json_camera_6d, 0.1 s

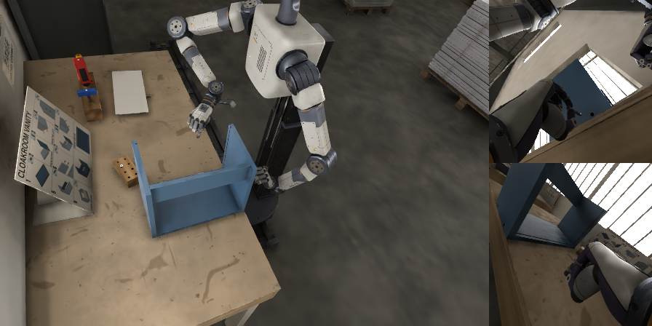R -208 -124 1334, -32 87 38, -26 30 -92, 0, tips 21 44 80, 17 46 124, 6 43 74, -10 40 66, -22 39 60. L 6 63 1298, -89 16 -44, -24 64 73, 0, tips 18 -37 106, 19 -55 109, 6 -44 67, -10 -42 59, -21 -41 54. Base. Camera 1888, 16 -63 -76
{"right": {"position": [-0.208, -0.124, 1.334], "rotation": [0.913, 0.388, -0.125, -0.255, 0.304, -0.918], "gripper": 0.000, "thumb": [0.021, 0.044, 0.080], "index": [0.017, 0.046, 0.124], "middle": [0.006, 0.043, 0.074], "ring": [-0.010, 0.040, 0.066], "little": [-0.022, 0.039, 0.060]}, "left": {"position": [0.006, 0.063, 1.298], "rotation": [-0.397, -0.748, 0.532, -0.241, 0.644, 0.726], "gripper": 0.000, "thumb": [0.018, -0.037, 0.106], "index": [0.019, -0.055, 0.109], "middle": [0.006, -0.044, 0.067], "ring": [-0.010, -0.042, 0.059], "little": [-0.021, -0.041, 0.054]}, "base": [0.000, 0.000, 0.000]}

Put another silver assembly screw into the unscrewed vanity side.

{"right": {"position": [-0.208, -0.124, 1.334], "rotation": [0.913, 0.388, -0.125, -0.255, 0.303, -0.918], "gripper": 0.000, "thumb": [0.021, 0.044, 0.080], "index": [0.017, 0.049, 0.124], "middle": [0.006, 0.043, 0.075], "ring": [-0.010, 0.040, 0.067], "little": [-0.022, 0.039, 0.060]}, "left": {"position": [0.006, 0.063, 1.298], "rotation": [-0.397, -0.748, 0.532, -0.241, 0.645, 0.726], "gripper": 0.000, "thumb": [0.018, -0.039, 0.104], "index": [0.019, -0.052, 0.108], "middle": [0.006, -0.044, 0.066], "ring": [-0.010, -0.042, 0.059], "little": [-0.021, -0.041, 0.054]}, "base": [-0.002, 0.052, 0.000]}
